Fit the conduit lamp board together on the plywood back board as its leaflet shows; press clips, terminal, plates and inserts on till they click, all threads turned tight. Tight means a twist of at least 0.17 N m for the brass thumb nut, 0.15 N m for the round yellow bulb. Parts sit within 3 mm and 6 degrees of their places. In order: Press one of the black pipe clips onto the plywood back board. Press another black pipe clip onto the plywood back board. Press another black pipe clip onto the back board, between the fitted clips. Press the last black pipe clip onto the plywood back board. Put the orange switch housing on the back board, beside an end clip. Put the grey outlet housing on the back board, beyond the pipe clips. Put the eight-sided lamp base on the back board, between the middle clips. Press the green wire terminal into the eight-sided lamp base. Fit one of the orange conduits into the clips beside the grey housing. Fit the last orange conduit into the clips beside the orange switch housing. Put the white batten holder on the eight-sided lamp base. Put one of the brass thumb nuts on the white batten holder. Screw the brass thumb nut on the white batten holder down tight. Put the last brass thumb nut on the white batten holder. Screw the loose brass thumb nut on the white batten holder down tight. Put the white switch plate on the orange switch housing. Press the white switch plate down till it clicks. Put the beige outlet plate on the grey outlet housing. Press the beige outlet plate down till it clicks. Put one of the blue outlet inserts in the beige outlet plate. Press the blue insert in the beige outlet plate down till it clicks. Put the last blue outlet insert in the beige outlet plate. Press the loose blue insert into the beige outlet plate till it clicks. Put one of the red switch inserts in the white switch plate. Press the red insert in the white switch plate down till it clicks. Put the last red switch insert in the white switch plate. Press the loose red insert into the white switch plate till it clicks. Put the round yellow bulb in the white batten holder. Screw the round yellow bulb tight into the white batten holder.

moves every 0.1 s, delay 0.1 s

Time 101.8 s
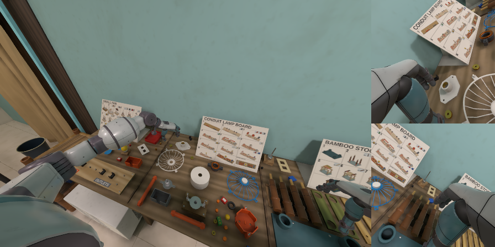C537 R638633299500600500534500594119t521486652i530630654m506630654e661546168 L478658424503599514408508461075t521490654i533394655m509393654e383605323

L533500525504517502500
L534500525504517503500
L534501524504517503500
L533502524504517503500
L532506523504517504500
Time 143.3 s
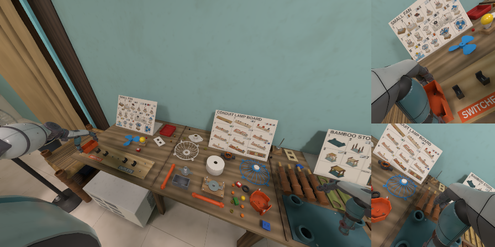C537 R638633299500600500534500594119t521486652i530630654m506630654e661546167 L321670413500600500467500406092t521499653i534387655m509387654e342568294

hold
hold
L501502501
L501505502
L500507503
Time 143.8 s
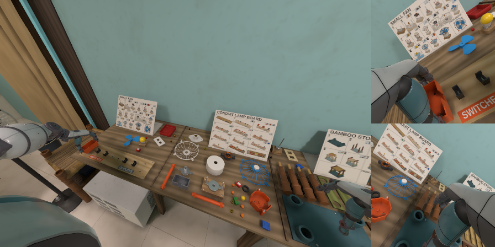C537 R638633299500600500534500594119t521486652i530630654m506630654e661546167 L321671414500600500466500406092t521499653i534387655m509387654e343569295

L499506504
L499506502
L500507500
L500506500
L501505499
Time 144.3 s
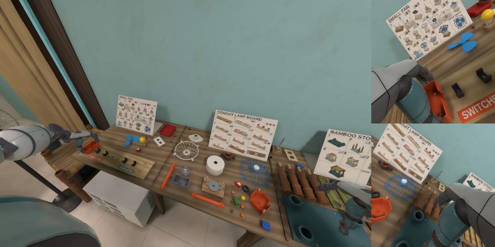C537 R638633299500600500534500594119t521486652i530630654m506630654e661546167 L321675414500600500466500406092t521499653i534387655m509387654e344573296

L501503499
hold
L500502500
hold
Lt501477501i499511501m499511500
Lt500492501i500504500m500504500
Lt500501500i500499500m500499500
hold
Li500499500m500499500
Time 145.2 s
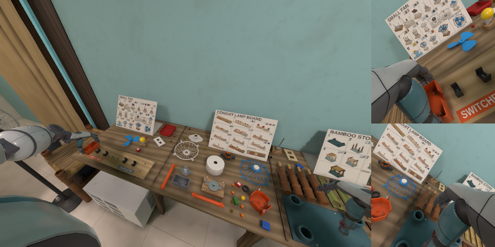C537 R638633299500600500534500594119t521486652i530630654m506630654e661546167 L321675414500600500467500406094t521501653i534386654m509386654e345573296

Lt500501500
Lt500502500i500497500m500497500
Lt500507500i500493500m500492500
Lt500508499i500490500m500490500
Lt500505500i500494500m500493500
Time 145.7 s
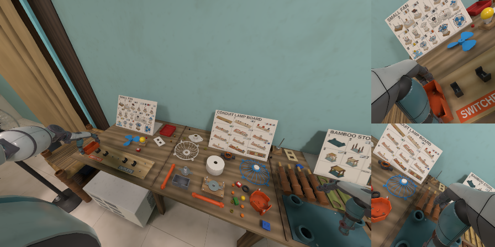C537 R638633299500600500534500594119t521486652i530630654m506630654e661546167 L321676414500600500466500406103t521505653i534382654m509381654e345574296

Li500497500
hold
L500498500
L500488500
L501476500
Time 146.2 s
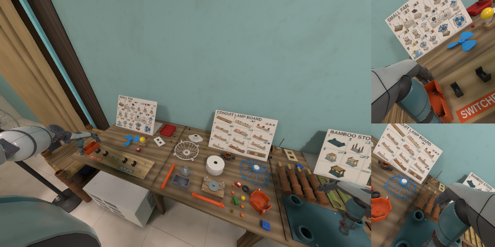C537 R638633298500600500534500594119t521486652i530630654m506630654e661546167 L321675414500600500466500406115t521510653i534374654m509375654e344572295

L506465498500504500500
L515461494500509500500
L530471489500512500500
L545485485499513499500
L552496483499513499500
